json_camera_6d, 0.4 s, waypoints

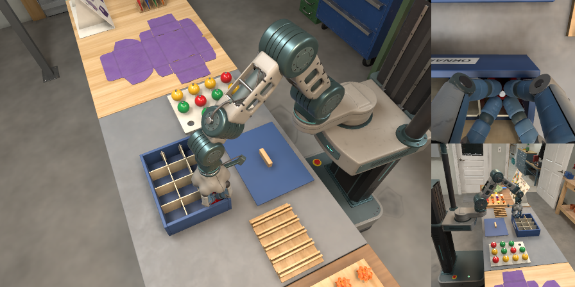R -6 158 940, 6 57 82, -36 78 -52, 11, tips 0 -16 157, 15 0 157, 0 14 157, -15 0 156. Base. Camera 931, -7 -57 -82
{"arm": {"position": [-0.006, 0.158, 0.940], "rotation": [0.929, 0.264, -0.259, -0.364, 0.775, -0.516], "gripper": 0.011, "thumb": [0.000, -0.016, 0.157], "index": [0.015, 0.000, 0.157], "middle": [0.000, 0.014, 0.157], "ring": [-0.015, 0.000, 0.156]}, "base": [0.000, 0.000, 0.000]}

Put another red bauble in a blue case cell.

{"arm": {"position": [-0.007, 0.147, 0.924], "rotation": [0.929, 0.264, -0.259, -0.364, 0.775, -0.516], "gripper": 0.019, "thumb": [0.000, -0.019, 0.157], "index": [0.019, 0.000, 0.157], "middle": [0.000, 0.019, 0.157], "ring": [-0.019, 0.000, 0.157]}, "base": [0.000, 0.000, 0.000]}
